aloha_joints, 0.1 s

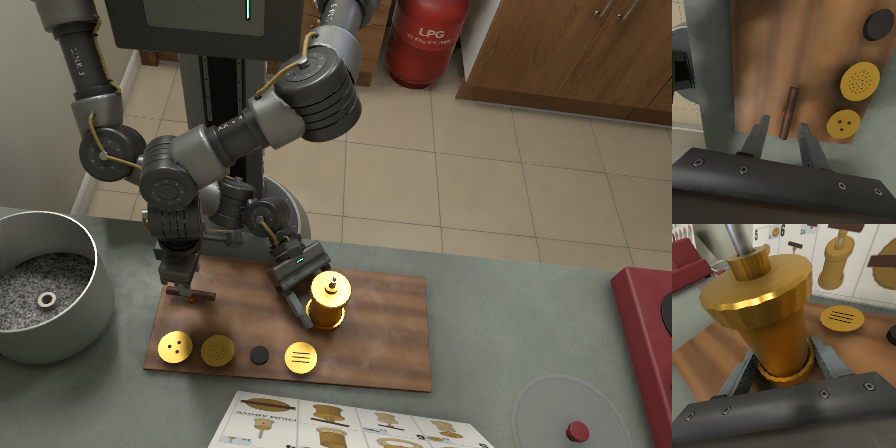R joints 44 -11 -87 66 15 -41 -130, 566 249 26, 71 56 -43, 61 -79 0, 73. L joints 97 -6 -118 76 -64 13 -105, 537 -3 79, 0 0 -100, 99 -15 0, 40. Torso joints 741. Base. Camera 1007 140 980, -55 12 -82, 2 99 13
[1.691, -0.100, -2.059, 1.333, -1.111, 0.233, -1.840, 0.36, 0.763, -0.192, -1.520, 1.153, 0.270, -0.711, -2.268, 0.66, 0.741, 0.000, 0.000, 0.000]

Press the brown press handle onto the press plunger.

[1.692, -0.099, -2.058, 1.336, -1.110, 0.232, -1.840, 0.36, 0.763, -0.193, -1.520, 1.152, 0.269, -0.712, -2.269, 0.58, 0.741, 0.000, 0.000, 0.000]
